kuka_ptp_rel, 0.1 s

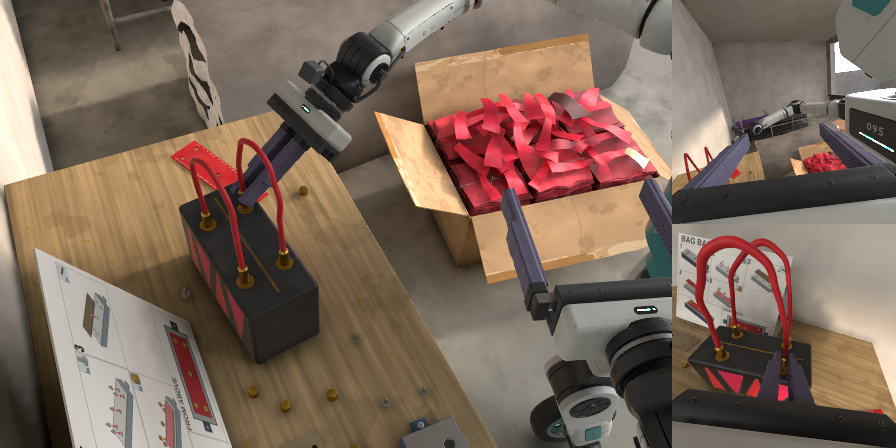R joints 88 53 -96 85 -99 26 10, 705 -242 162, 74 38 -55, 46 -89 0, 12. L joints 48 34 -9 113 -57 76 -28, 380 65 428, -9 -99 -7, -100 9 2, 128. Torso joints 387. Base. Camera 695 491 959, -11 -63 -77, -99 17 0

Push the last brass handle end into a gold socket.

R: PTP_REL {A1 -0.52, A2 -0.26, A3 -0.07, A4 -0.44, A5 -0.10, A6 -0.51, A7 -0.14}
R: GRIP(0.3)
L: PTP_REL {A1 0.01, A2 -0.02, A3 -0.03, A4 -0.09, A5 0.00, A6 0.03, A7 -0.05}
